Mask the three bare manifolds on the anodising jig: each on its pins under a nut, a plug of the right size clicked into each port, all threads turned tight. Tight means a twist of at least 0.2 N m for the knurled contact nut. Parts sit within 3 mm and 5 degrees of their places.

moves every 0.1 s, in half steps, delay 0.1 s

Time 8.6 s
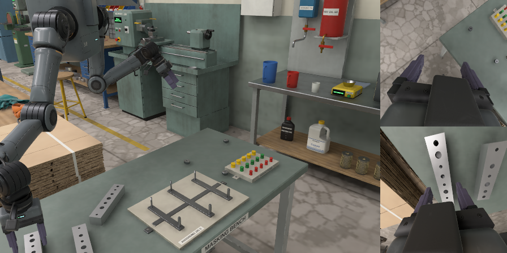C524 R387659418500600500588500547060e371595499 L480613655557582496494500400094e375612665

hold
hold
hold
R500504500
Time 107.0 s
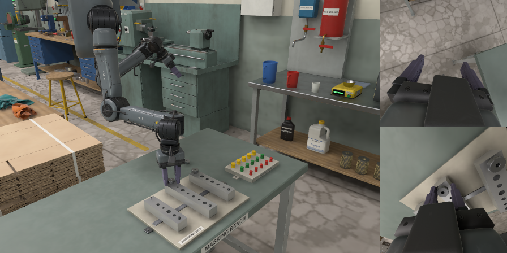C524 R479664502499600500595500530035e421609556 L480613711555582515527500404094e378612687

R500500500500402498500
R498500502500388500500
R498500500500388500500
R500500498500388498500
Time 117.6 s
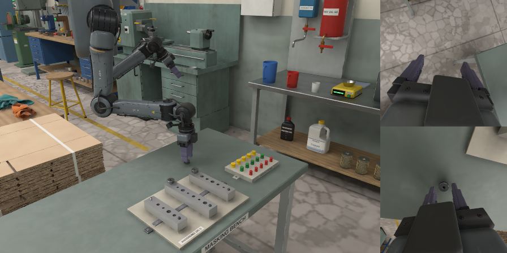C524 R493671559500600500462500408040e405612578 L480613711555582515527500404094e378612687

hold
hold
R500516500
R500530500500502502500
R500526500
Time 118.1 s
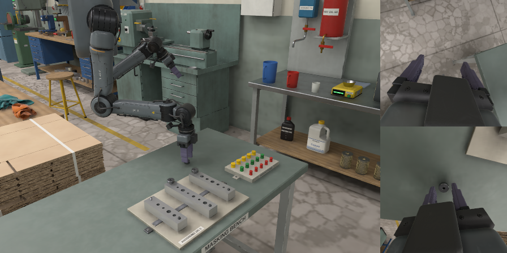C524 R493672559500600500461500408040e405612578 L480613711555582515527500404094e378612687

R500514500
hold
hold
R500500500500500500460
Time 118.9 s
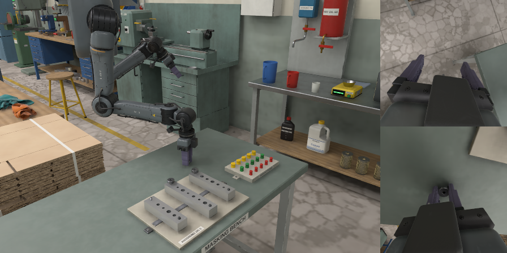C524 R493676559499600500460500408026e406612579 L480613711555582515527500404094e378612687

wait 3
R496482492500492500500
R492458480500482500500
R485436454500458500500
R477426432500434500500
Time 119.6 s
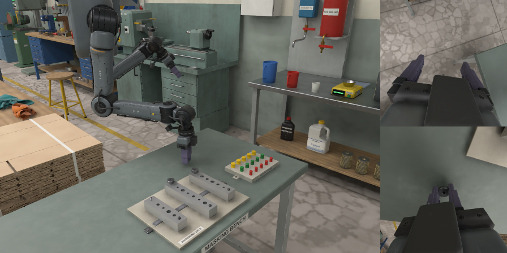C524 R492672557500600500467500406025e405612578 L480613711555582515527500404094e378612687

R471440416500420500500
R467464408500414500500
R467482406498410500500
R467494406498410500500
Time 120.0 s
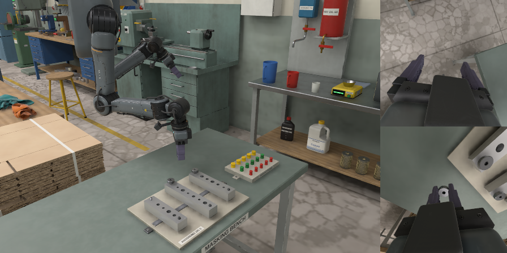C524 R486659539500600501524501403025e408612583 L480613711555582515527500404094e378612687

R465500404498410500500
R467500404498408500500
R467500404498408500500
R465500404500410500500
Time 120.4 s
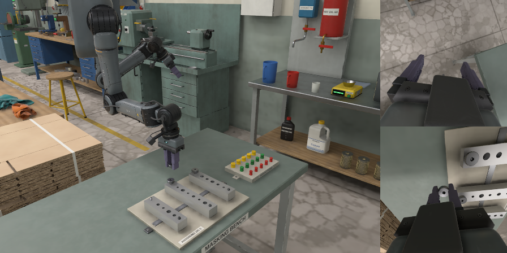C524 R478658518500600500581500442025e418612583 L480613711555582515527500404094e378612687

R465500406500410500500
R467500406498408500500
R467500406498408500500
R467498408498410500500
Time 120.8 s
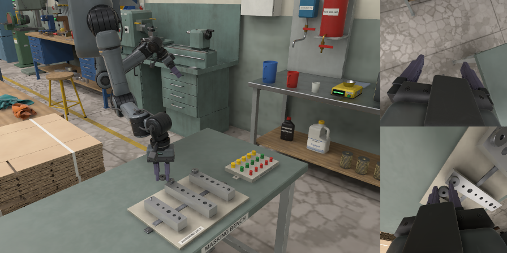C524 R471659497500600500600500508025e428611573 L481613711555582515527500404094e378612687

R471498420500416500500
R477498436500426500500
R486500460498450500500
R492504482498474500500
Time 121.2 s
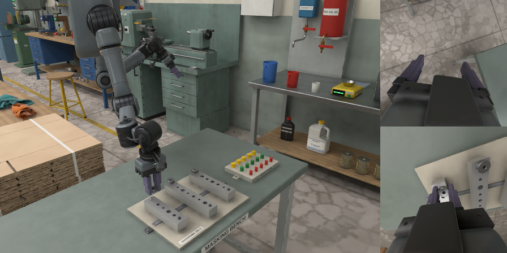C524 R464658479500600501575499567025e433608557 L480613711555582515527500404094e378612687

R496506496500490500500
R500508500
R500506498
R500504500e502496492
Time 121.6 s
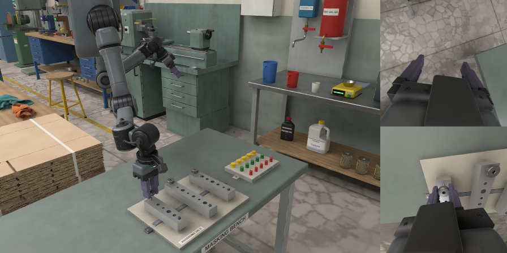C524 R463660476500600500566500575025e432607554 L480613711555582515527500404094e378612687

R500502500500500500500
hold
hold
hold
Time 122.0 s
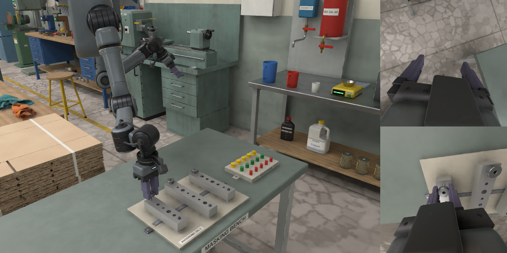C524 R463660476500600500566500575025e432607552 L480613711555582515527500404094e378612687

R500500502
hold
R500502504
R500504502
R498508500
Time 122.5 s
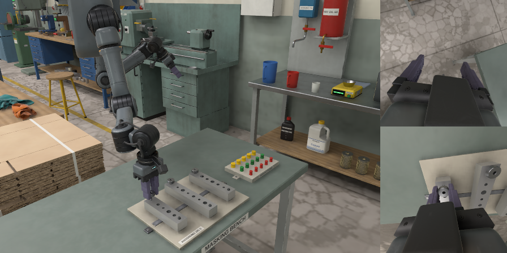C524 R463661477500600500566500575025e432607553 L480613711555582515527500404094e378612687

R498510500
R500510500
R502512500
R500508500
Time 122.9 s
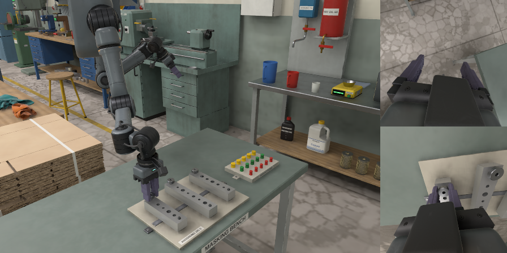C524 R463663477500600500566500575025e430607552 L481613711555582515527500404094e378612687

R500500500
hold
hold
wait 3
R500500500500508500500
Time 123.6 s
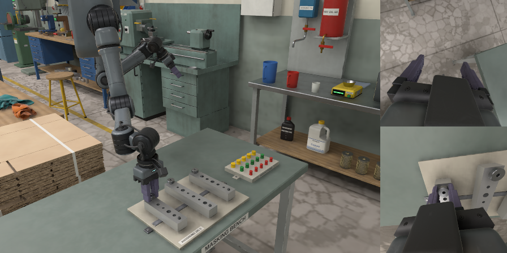C524 R463663477500600500566500575025e429607552 L480613711555582515527500404094e378612687

R500500498500548500500
R502500498500592500500
R502500498500612500500
R500500498500614500500
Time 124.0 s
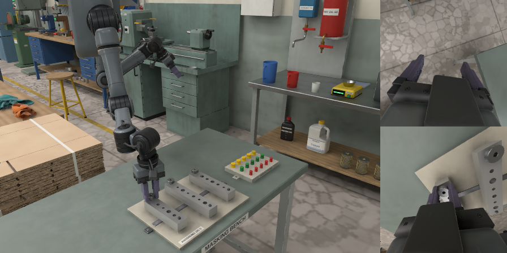C524 R463663477500600500593500536025e428608554 L480613711555582515527500404094e378612687

R500500498500614500500
R500500498500614500500
R500500498500614500500
R500500498500614500500
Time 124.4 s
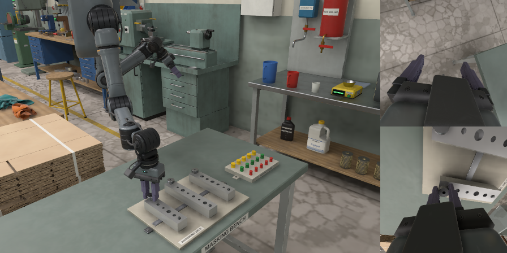C524 R463663477500600500587500450025e426609557 L481613711555582515527500404094e378612687

R500500498500614500500
R500500498500614500500
R500500498500614500500
R500500498500614500500
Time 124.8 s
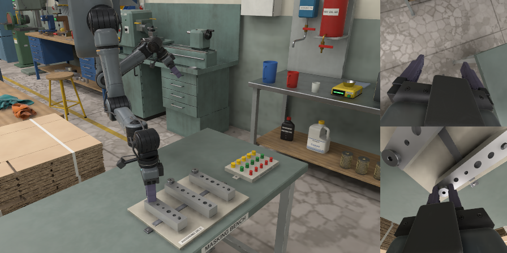C524 R463663477500600500516500401025e424610559 L481613711555582515527500404094e378612687

R500500498500614500500
R500500498500614500500
R500500498500614500500
R500500500500614500500
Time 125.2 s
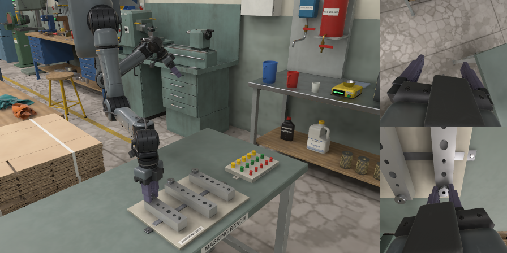C524 R463663477500600500434500425025e423609557 L480613711555582515527500404094e378612687

R500500500500614500500
R500500500500612498500
R500500500500614498500
R502500500500614500500
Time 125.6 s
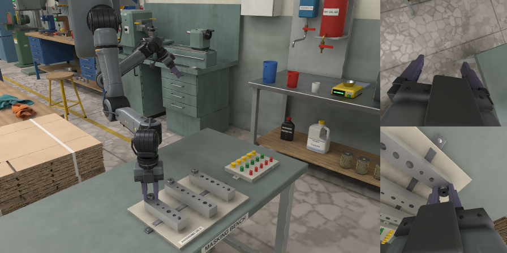C524 R463663477500600500400500503025e424609555 L481613711555582515527500404094e378612687

R502500500500614500500e516490472
R502500500500614498500
R502500498500614498500e514492482
R502500498500614500500e508496492
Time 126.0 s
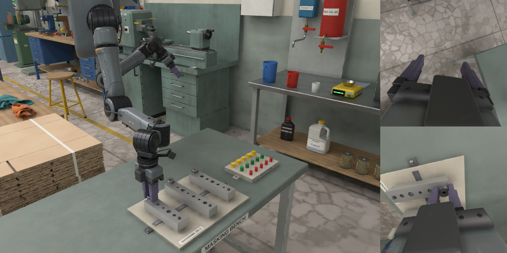C524 R463663477500600500440500580025e426607549 L480613711555582515527500404094e378611687

R502500498500614500500e504500502
R502500498500614498500e504500502
R502500498500612500500e502502500
R502500498500614500500e502500502
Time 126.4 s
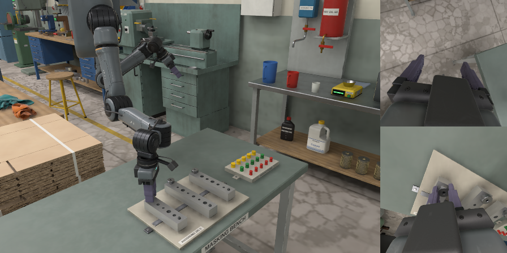C524 R463663477500600500523500597025e427606548 L480613711555582515527500404094e378612687

R502500498500614500500e504500502
R502500498500614500510e504500500
R502500496500614500500e504500500
R502500496500606500500
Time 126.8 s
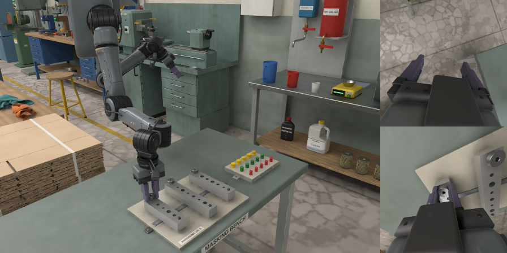C524 R463663477500600500590500543025e427606548 L480613711555582515527500404094e378611687

R502500496498564500500e506500498
R502500498500520500500
hold
R500500500500500500500
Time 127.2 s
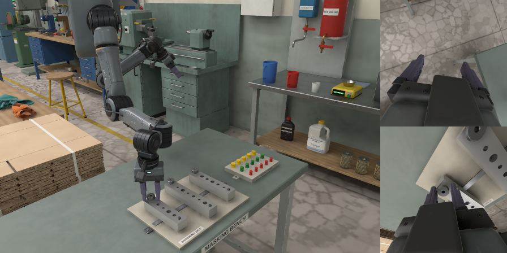C524 R463663477500600500600500505035e428606547 L480613711555582515527500404094e378612687

hold
hold
hold
R500500500500450500500
R500500500500400500500
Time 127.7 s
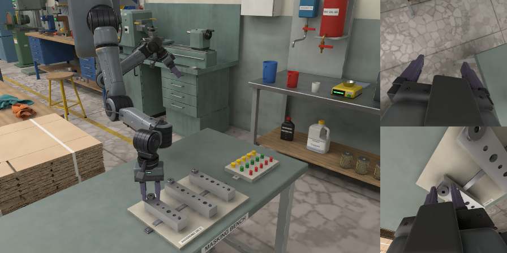C524 R463663476500600500600500505035e428606547 L480613711555582515527500404094e378612687

R498502502500386500500
R500502500500386500500
R500500500500386498500
R500500500500388498500
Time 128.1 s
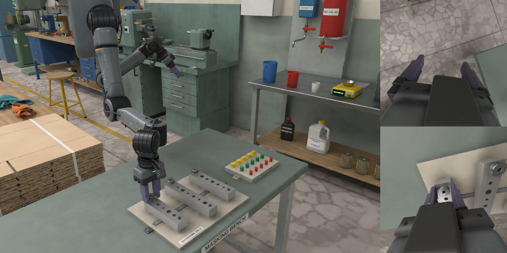C524 R463664476499600500564500576035e425608552 L480613711555582515527500404094e378612687

R500500500500388500500
R500500500500386500500
R500500500500386498500
R500500500500386498500
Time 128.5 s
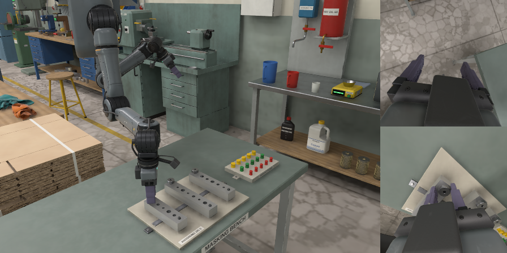C524 R463664476500600500482500598035e424609556 L481613711555582515527500404094e378612687

R500500500500386500500
R502500500500386500500
R502500500500386500500
R500500500500386498500
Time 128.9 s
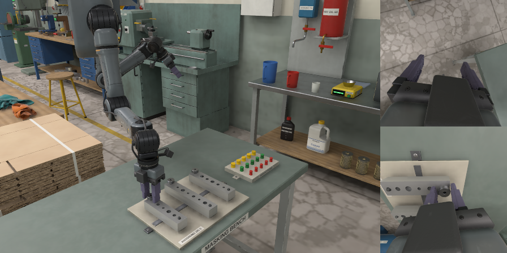C524 R463664476500600500412500548035e424609558 L480613711555582515527500404094e378612687

R500500500500386498500
R500500500500386500500
R500500500500388500500
R500500500500388500500
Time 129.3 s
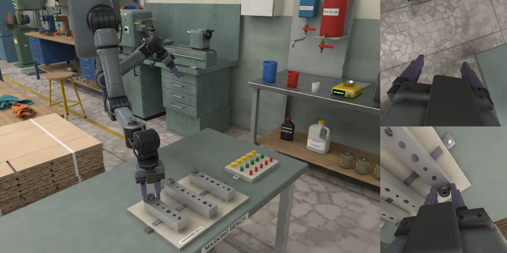C524 R463664476500600500407500462035e425609558 L480613711555582515527500404094e378612687

R500500500500386500500e512494484
R500500500500386500500
R500498498500386500500
R500500500500386500500
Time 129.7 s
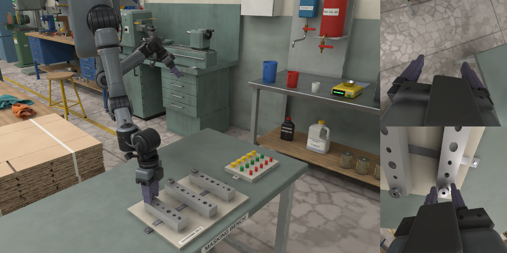C524 R463664476500600500470500405035e427608555 L480613711555582515527500404094e378611687

R500500500500386500500
R500500500500386500500
R500500500500388500500e510492480
R500500500500386500500e506496492
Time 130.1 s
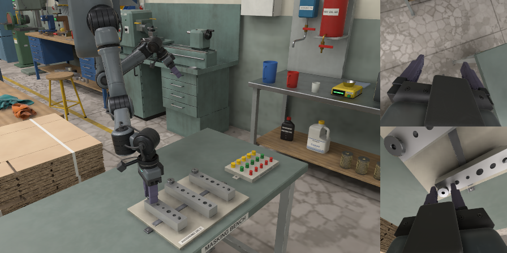C524 R463664476500600500555500417035e429607550 L480613711555582515527500404094e378611687

R500500500500386500500e502500500
R500500502500386500500e500500502
R500500502500386500500e500500500
R500500500500386500465e500500502
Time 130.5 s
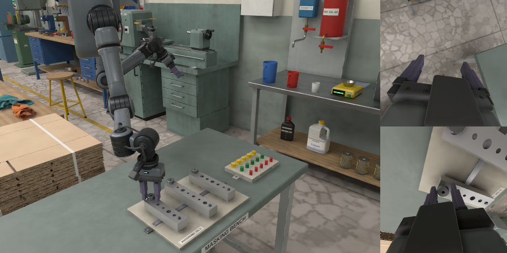C524 R463664476500600500599500490035e430606549 L480613711555582515527500404094e378612687

R500500498500386500500e500500502
R500500500500394500500
R500500500500434500500
R500500500500478500500
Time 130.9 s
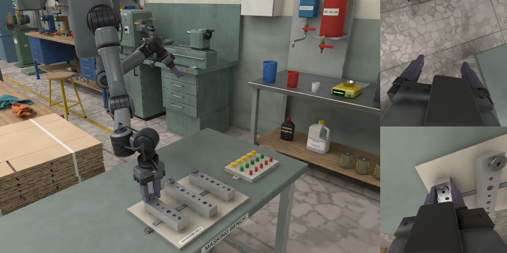C524 R463664477500600500573500569035e430606548 L480613711555582515527500404094e378612687

R500500500
hold
hold
hold
R500500500500550500500
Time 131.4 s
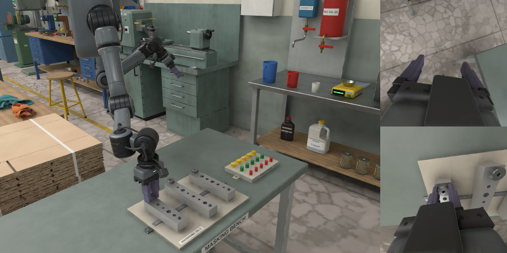C524 R463664476500600500566500575025e430605548 L480613711555582515527500404094e378612687

R500500500500598500500
R500500500500612500500
R500500502500616500500
R502500502500616500500
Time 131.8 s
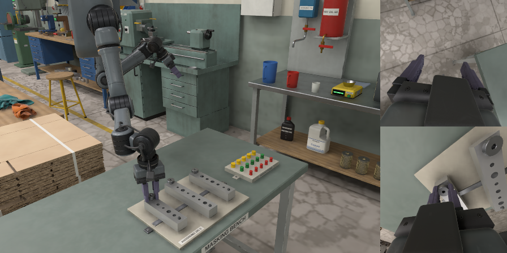C524 R463664476500600500597500526024e429607552 L480613711555582515527500404094e378612687

R502500502500616500500
R502500502500616500500
R504500502502616500500
R504500500502614500500
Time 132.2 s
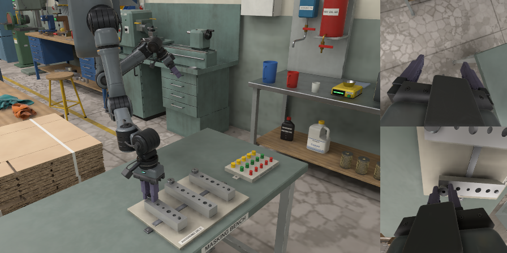C524 R463664476500600500581500441024e426609556 L480613711555582515527500404094e378612687

R506500500500614500500
R506500500500616500500
R506500498500616500500
R506500498500616500500
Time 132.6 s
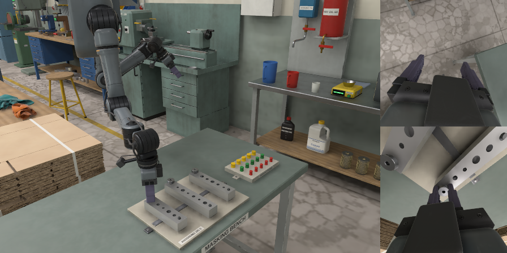C524 R462664477500600500506500400024e424609558 L480613711555582515527500404094e378612687

R506500496500616498500
R506500496500614498500
R506500496500616500500
R506500494500616500500
